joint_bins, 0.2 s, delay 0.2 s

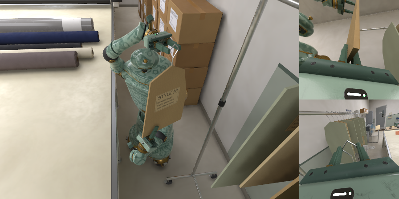R joints 160 -17 -53 55 -113 50 20, 385 291 617, 33 94 4, 95 -33 0, 45. L joints 44 -2 5 96 -29 110 -13, 458 287 211, -50 13 85, 33 94 5, 11. Torso joints 118. Camera 988 609 961, -61 -42 -67, -59 80 4

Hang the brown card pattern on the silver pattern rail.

128 128 128 128 128 128 128 81 128 128 128 128 128 128 128 3 128
